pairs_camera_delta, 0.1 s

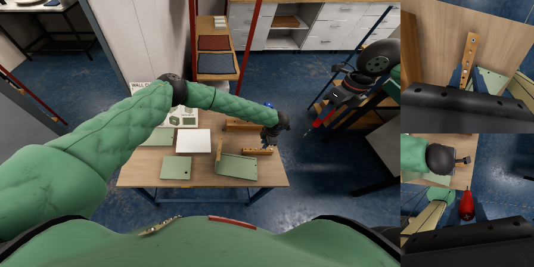R 456 -69 558, 0 58 81, 94 -28 21, 27. L 363 61 874, 2 57 82, -3 82 -57, 24. Base. Head 0 54. Camera 858, -1 -58 -82

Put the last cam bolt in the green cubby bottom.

R: position x=+0 y=+0 z=+0 rotation rx=+0.0 ry=+0.0 rz=+0.0 grip=-27 | L: position x=+0 y=+1 z=+2 | base forward=+0 left=+0 turn_left=+0.0
